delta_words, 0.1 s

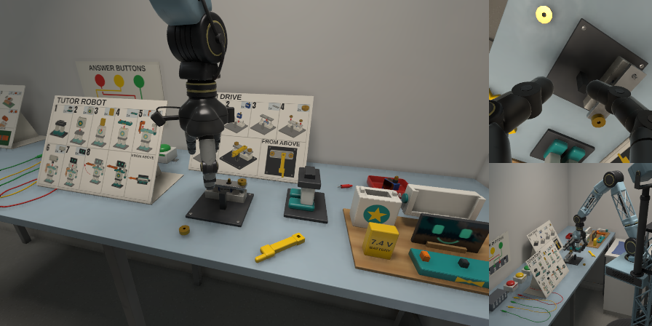R -85 239 475, 0 100 2, -24 -2 97, 35, tips 0 -30 176, 30 125 157, 0 28 178, -30 123 159. Base. Camera 369, 0 41 91, 100 0 0

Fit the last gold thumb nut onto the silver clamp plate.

R left 8 near 9 tipnear 1 ccw 24 open 1t500500500i500500500m500500500r500502498 B500500500
